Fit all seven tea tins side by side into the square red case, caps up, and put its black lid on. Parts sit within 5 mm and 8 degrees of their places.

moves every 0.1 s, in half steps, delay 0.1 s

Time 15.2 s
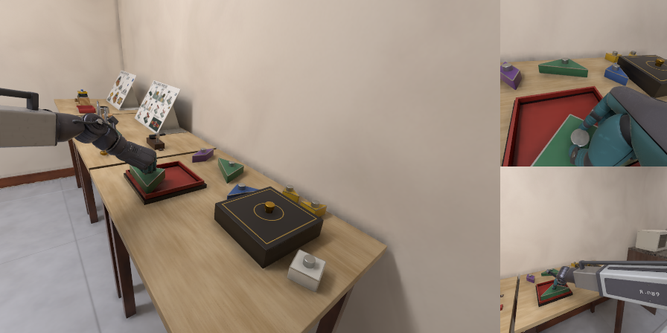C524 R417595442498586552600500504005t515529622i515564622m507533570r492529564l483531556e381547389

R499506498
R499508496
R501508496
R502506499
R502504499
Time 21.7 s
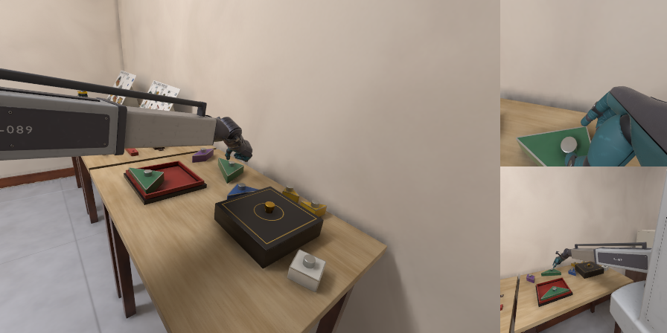C524 R489592482469582548584500555024t515518622i515577623m506536586r491531578l481532570e469547420

R493528511
R499526504t500502500i500498500
R502520500t500503500
R500514498t500509499i500492500m500500499r500499498l501500499
R500506498t500502500i500498500m500500501r501500500l501500501
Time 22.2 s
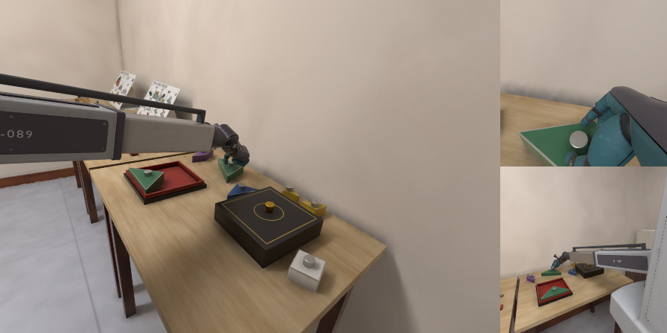C524 R488599485469582548584500555022t515519622i515576623m506536586r491531578l481532570e468553423

Rt500505499i500495499m501500500r500500499l501500500
R502500499t500499501i500499500m500500501r500500501l500500501
Rt500502500i500498500
Rt500503501
Rt500504500i500498500r500500499
Rt500504500i500498500r500500499
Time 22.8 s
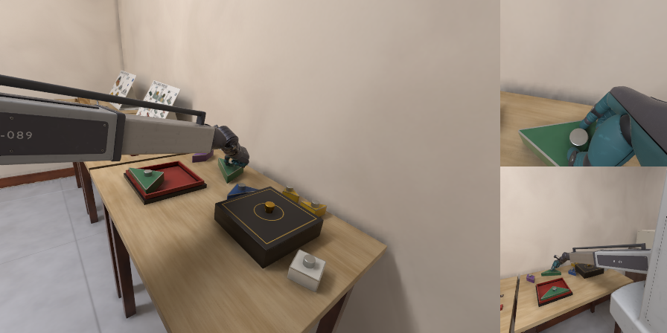C524 R488600485469582548584500555013t515525622i516570623m506536587r491531579l481532570e468554423

Rt500505500i500498500
Rt499500500i500497500
Rt500499500
Rt500505499
Rt501514496i501490498m500499497r500499496l501500498
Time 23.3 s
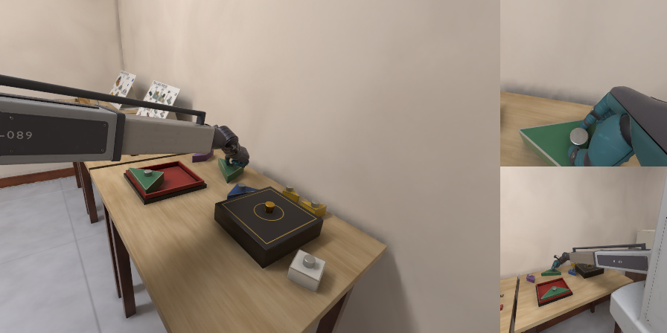C524 R488600485469582548584500555010t515527622i516567623m506536587r491531578l481532570e468554423

Rt502521493i502482496m501498496l502499496
Rt502521492i503480494m501498496r500499496
Rt502521492i503479494m500498496r500499496l502500496
Rm500498496r500499496l502500496
Rm500498496r500499496l501500496
